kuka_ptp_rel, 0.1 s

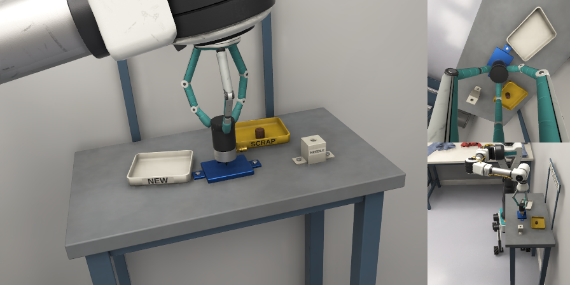R joints 108 19 -97 86 -78 88 162, 526 44 954, 0 0 -100, 9 100 0, 39, tips 0 -25 198, 22 15 199, -22 13 199. Torso joints 286. Camera 304 -680 1294, 24 86 -45, 95 -31 -9

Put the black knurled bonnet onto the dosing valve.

PTP_REL {A1 -0.55, A2 -0.04, A3 0.67, A4 -0.09, A5 -0.56, A6 0.36, A7 -10.27}
GRIP(40.2)
SET_thumb({thumb_x 0.0, thumb_y -1.0, thumb_z 0.1})
SET_index({index_x 0.7, index_y 1.1, index_z 0.4})
